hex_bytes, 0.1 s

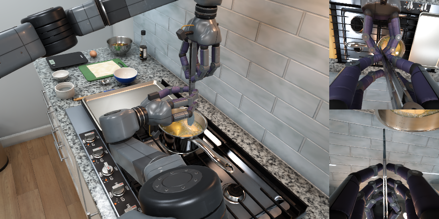R 101 470 732, 81 1 58, -58 15 80, 6, tips 22 -11 177, 22 15 177, -22 16 177, -22 -12 177. L 115 398 756, -3 100 -2, -58 0 81, 7, tips 22 14 176, 22 -13 175, -22 -8 172, -22 9 171. Camera 744, 2 58 82, 100 -4 0

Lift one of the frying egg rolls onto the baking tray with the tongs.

800800800800800800FFF80086A7CC8007777B48007717B18008867B3800800800800800800FFF80080E80D8007E680D8007E580E80081B80E
